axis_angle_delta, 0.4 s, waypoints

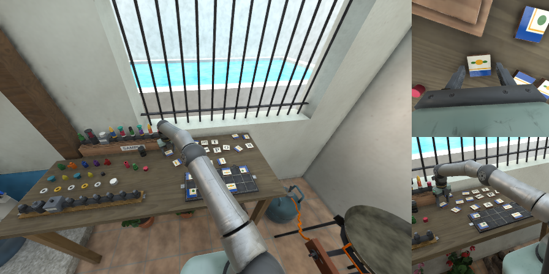R 729 293 27, 8 3 -100, 39 -92 0, 66. Camera 17 137 704, 77 -11 -63, -14 -99 0

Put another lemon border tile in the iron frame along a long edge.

position: 0.2 0.3 -0.7
